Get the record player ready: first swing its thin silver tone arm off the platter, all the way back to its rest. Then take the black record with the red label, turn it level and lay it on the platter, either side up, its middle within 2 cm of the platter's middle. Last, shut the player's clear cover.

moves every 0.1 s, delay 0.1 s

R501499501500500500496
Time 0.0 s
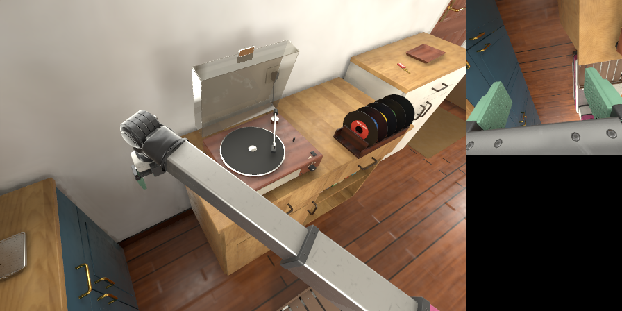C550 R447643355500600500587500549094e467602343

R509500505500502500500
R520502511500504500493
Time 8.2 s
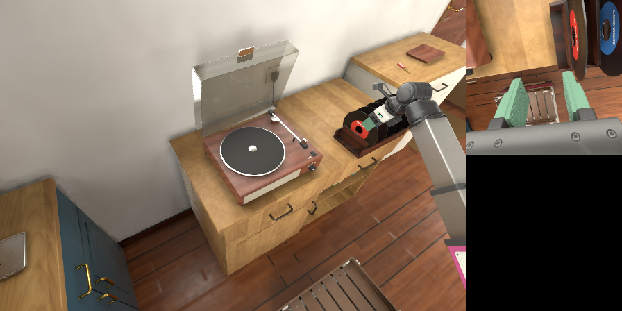C550 R636654425482593532587500549046e645617386

R530496503505500502500
R515497501
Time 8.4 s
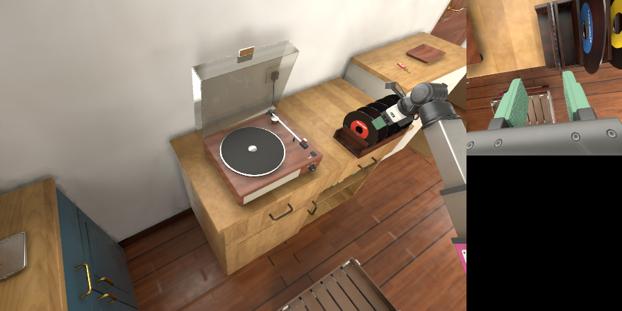C550 R644653426480591536587500549046e654617385

R506498501
hold
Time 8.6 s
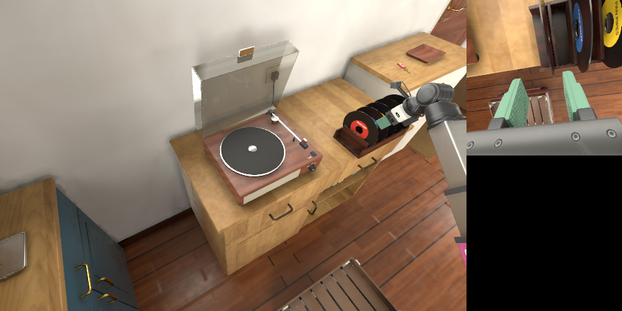C550 R647653426479591537587500549046e658617384

hold
R497504510500500500494
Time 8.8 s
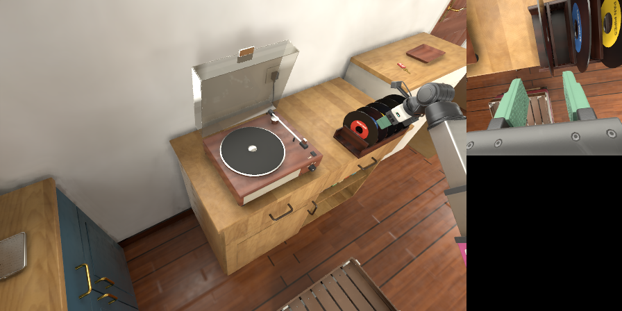C550 R647653426480591537587500549046e658617384

R496510520500500500485
R494517527
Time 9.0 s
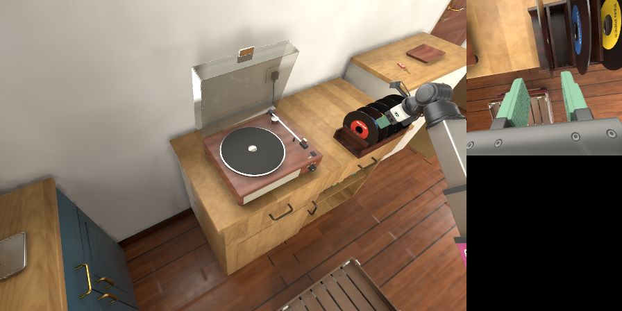C550 R646654428480591537587500549032e658618385

R494522525500500500497
R494522519
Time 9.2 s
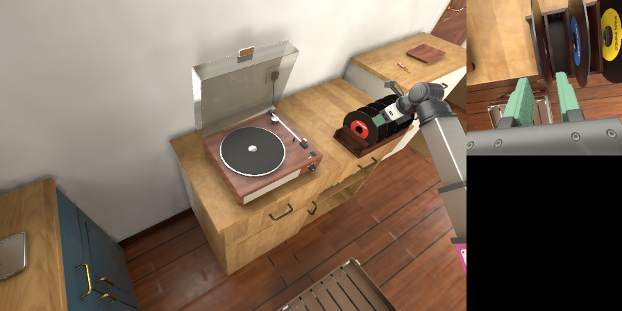C550 R645658434480591537587500549028e657620391

R495518512
R497510505
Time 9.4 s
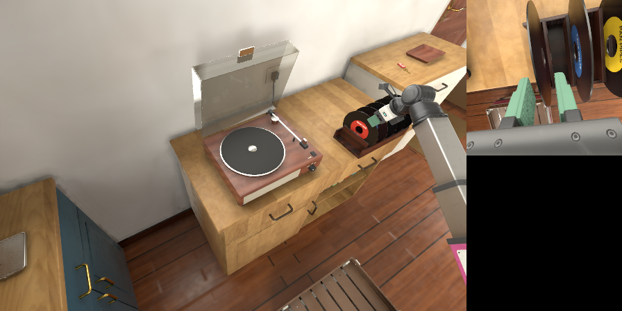C550 R644662437480591537587500549028e656625395

R499503502
hold
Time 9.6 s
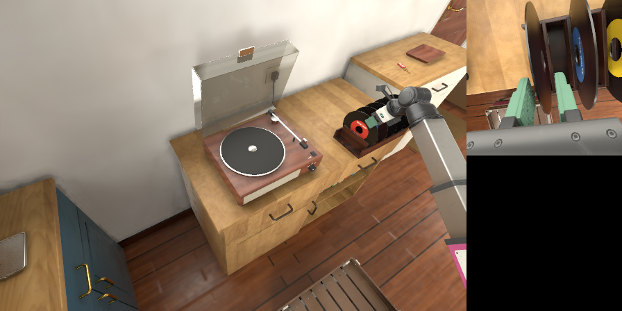C550 R644664438480591537587500549028e656627396

R499499500500500500472
hold
